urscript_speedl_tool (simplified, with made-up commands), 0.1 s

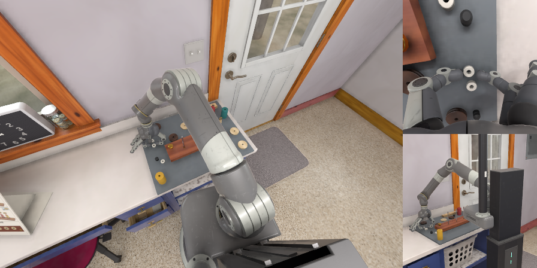R -301 864 507, -2 99 -17, -97 -6 -25, 27, tips 0 -27 158, 30 124 157, 0 24 160, -30 124 157. Base. Head -15 56. Camera 1662, 0 82 57, 100 0 0

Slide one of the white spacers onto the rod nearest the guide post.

speedl(in_tool([0.000, 0.000, 0.000, 0.00, 0.00, 0.00]), a=5)
rq_move(211)
set_thumb([0.000, 0.021, -0.003])
set_index([0.000, 0.000, 0.000])
set_middle([0.000, -0.017, -0.004])
set_ring([0.000, 0.000, 0.000])
set_base([0.000, 0.000, 0.00])
set_head([0.00, 0.00])
